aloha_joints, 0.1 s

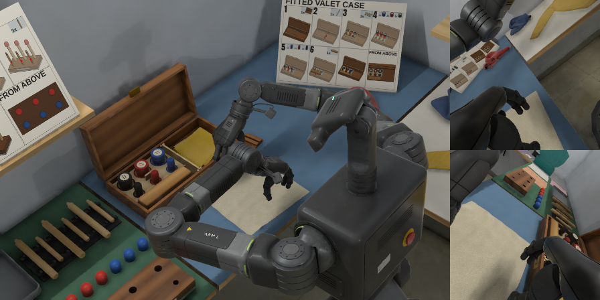R joints 74 33 -61 78 98 -78 -48, 536 -109 69, -4 1 -100, 5 100 1, 55, tips 15 12 124, 24 82 126, 6 82 125, -10 40 66, -21 40 59. L joints 86 19 -87 108 86 -55 -4, 348 -98 68, -4 -1 -100, 5 100 -1, 55, tips 15 -12 124, 24 -82 126, 6 -82 125, -10 -40 66, -21 -39 60. Torso joints 231. Base. Camera -484 926 1496, 51 -51 -69, -73 -68 -5
[1.499, 0.329, -1.526, 1.893, 1.502, -0.958, -0.078, 0.57, 0.015, -0.012, 0.124, 0.024, -0.082, 0.126, 0.006, -0.082, 0.125, -0.010, -0.040, 0.066, -0.021, -0.039, 0.060, 1.291, 0.575, -1.069, 1.366, 1.704, -1.355, -0.841, 0.57, 0.015, 0.012, 0.124, 0.024, 0.082, 0.126, 0.006, 0.082, 0.125, -0.010, 0.040, 0.066, -0.021, 0.040, 0.059, 0.231, 0.000, 0.000, 0.000]

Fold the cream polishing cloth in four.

[1.496, 0.365, -1.535, 1.932, 1.460, -0.944, -0.086, 0.57, 0.015, -0.012, 0.124, 0.024, -0.082, 0.126, 0.006, -0.082, 0.125, -0.010, -0.041, 0.066, -0.021, -0.039, 0.059, 1.290, 0.580, -1.096, 1.400, 1.687, -1.296, -0.826, 0.57, 0.015, 0.012, 0.124, 0.024, 0.082, 0.126, 0.006, 0.082, 0.125, -0.010, 0.040, 0.066, -0.021, 0.040, 0.058, 0.230, 0.000, 0.000, 0.000]
